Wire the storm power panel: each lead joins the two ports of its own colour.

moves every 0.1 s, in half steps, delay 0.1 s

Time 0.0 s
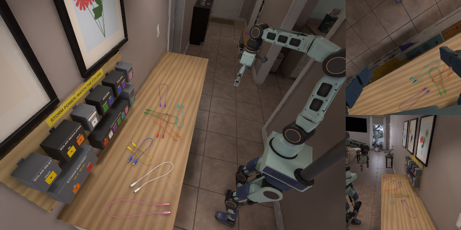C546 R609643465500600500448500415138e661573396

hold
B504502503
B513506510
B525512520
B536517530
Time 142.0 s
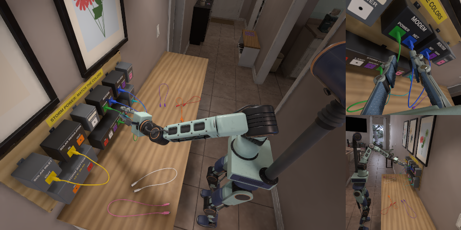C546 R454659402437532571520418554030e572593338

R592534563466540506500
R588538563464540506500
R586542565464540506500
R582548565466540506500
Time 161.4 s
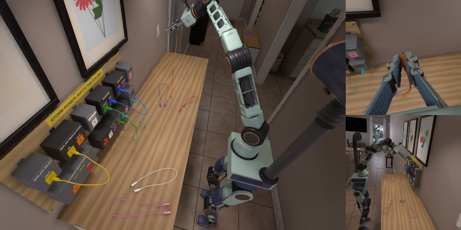C546 R502596522432562539528473592010e574588419

hold
hold
hold
hold
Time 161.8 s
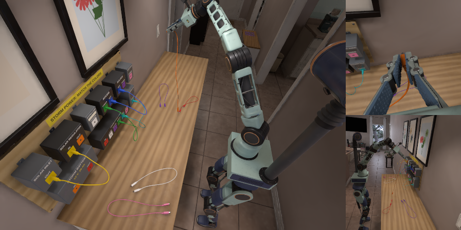C546 R502596522432562539528473592010e574588419

hold
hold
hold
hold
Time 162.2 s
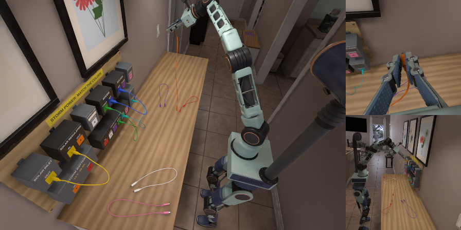C546 R502596522432562539528473592010e574588419

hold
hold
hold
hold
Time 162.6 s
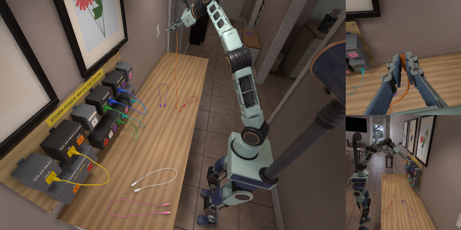C546 R502596522432562539528473592010e574588419

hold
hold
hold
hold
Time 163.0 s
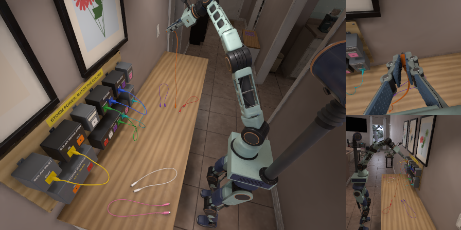C546 R502596522432562539528473592010e574588419

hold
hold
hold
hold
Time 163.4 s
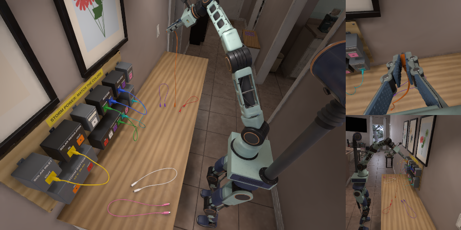C546 R502596522432562539528473592010e574588419

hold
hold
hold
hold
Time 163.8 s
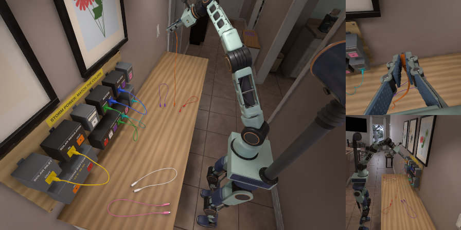C546 R502596522432562539528473592010e574588419

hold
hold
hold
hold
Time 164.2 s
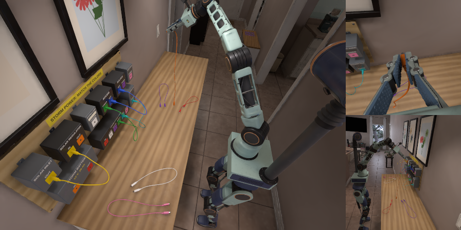C546 R502596522432562539528473592010e574588419

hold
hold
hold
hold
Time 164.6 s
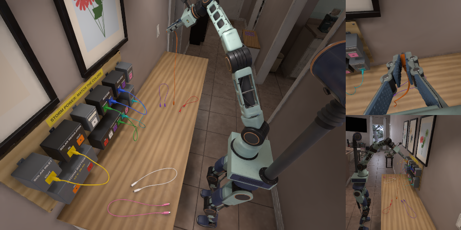C546 R502596522432562539528473592010e574588419

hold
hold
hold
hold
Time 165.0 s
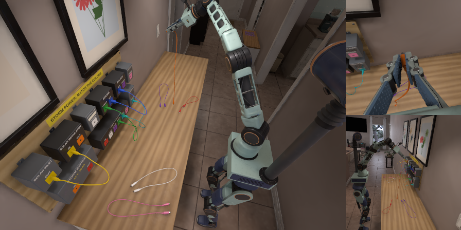C546 R502596522432562539528473592010e574588419

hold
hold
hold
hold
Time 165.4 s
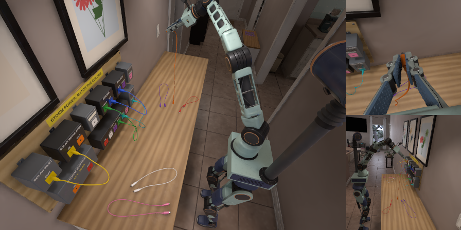C546 R502596522432562539528473592010e574588419

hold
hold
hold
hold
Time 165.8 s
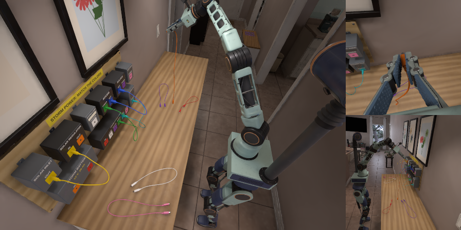C546 R502596522432562539528473592010e574588419

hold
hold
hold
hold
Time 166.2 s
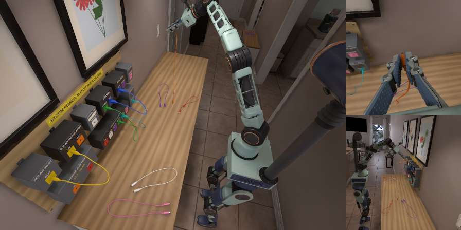C546 R502596522432562539528473592010e574588419

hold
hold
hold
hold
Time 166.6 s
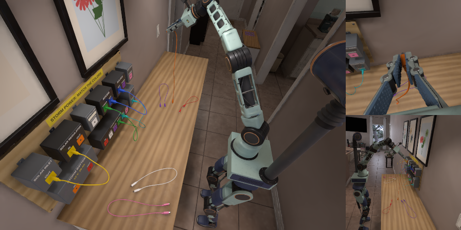C546 R502596522432562539528473592010e574588419

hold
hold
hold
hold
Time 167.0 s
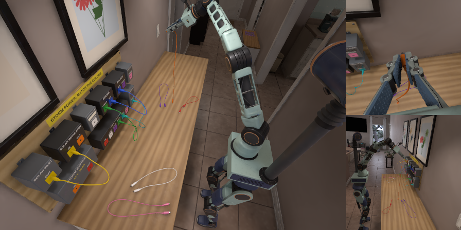C546 R502596522432562539528473592010e574588419

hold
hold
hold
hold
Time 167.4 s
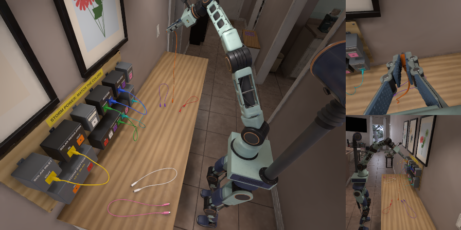C546 R502596522432562539528473592010e574588419

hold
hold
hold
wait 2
R485504455488494503500
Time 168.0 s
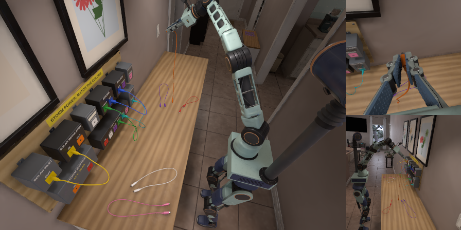C546 R502596522432562539528473592010e574588419

R473508409474490505500e502482464
R468508390470488508500e504478458
R468510392470486508500e510480461
R470510396470486508500
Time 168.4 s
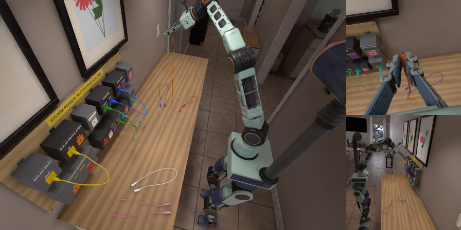C546 R496598503427564522521491597010e576584409

R470508398470486508500
R468510394468486508500
R468510396470486508500
R468512398470486508500
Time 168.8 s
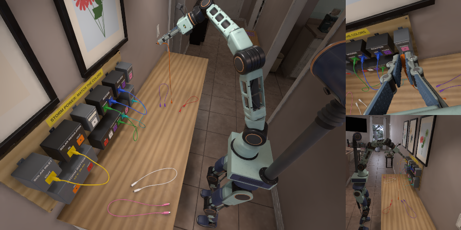C546 R489600480421562500511514598010e580580402

R470514398470488506500
R472518397470488506500
R472522399470488504500
R475528405470488502500
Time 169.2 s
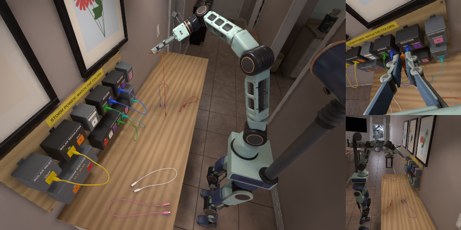C546 R482604457419555480501536593010e584577397

R475532407470488502500
R475538405470490502500
R477542405470492500500
R479546411472492498500
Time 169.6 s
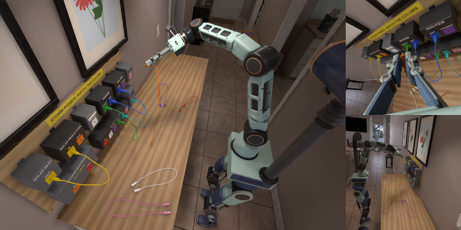C546 R477612436421547462494556583010e586576394

R479552411470490498500
R479556417470492496500e479506491
R481562417470492494500
R481564417472492494500
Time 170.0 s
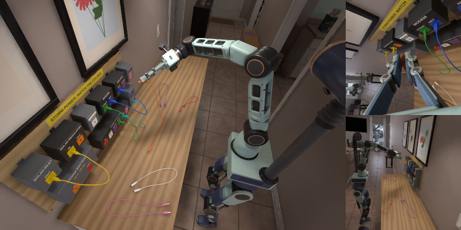C546 R472623416425539447491574567010e583577392

R483566419472494494500
R483568417470494494500
R483568415470492494500
R481568417471492492500
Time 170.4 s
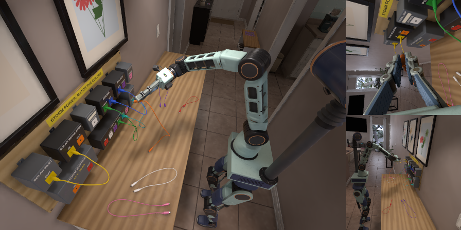C546 R468638398429528435491587548010e575580392

R483568419471494492500
R483568419470494494500
R481566421472494494500e438536494
R477568419474496493500e437540488
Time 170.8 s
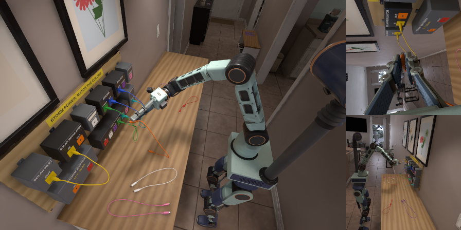C546 R464653380434516426494596526010e562587391

R475570417476500493500e439542487
R472570423478506495500
R468570426480510497500
R464572426482514497500
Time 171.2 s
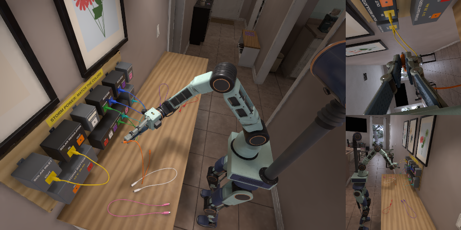C546 R458668362434505425499600508010e549597389

R460572428484518499500
R456572428488522499500e450558461
R450574431490526499500e453560451
R446576431492530498500e455566448
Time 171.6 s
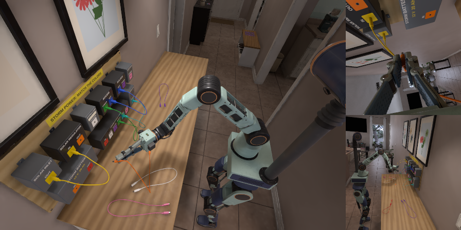C546 R448684346424497435500600496010e537610381

R446572437494530500500e461566448
R453562445496528500500e469560450
R463548456496524498500
R468542462496520498500e478548501
